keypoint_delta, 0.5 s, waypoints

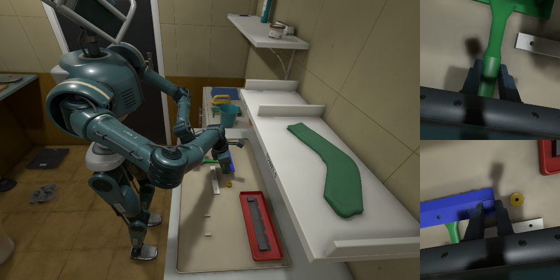R 115 633 590, 34 94 3, 11 0 -99, 18. L -9 681 675, 41 91 5, 10 1 -100, 26. Base. Camera 704, 3 63 77, 100 -5 0

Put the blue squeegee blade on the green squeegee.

R501510505503500482499500517 L500500500498500526503500473
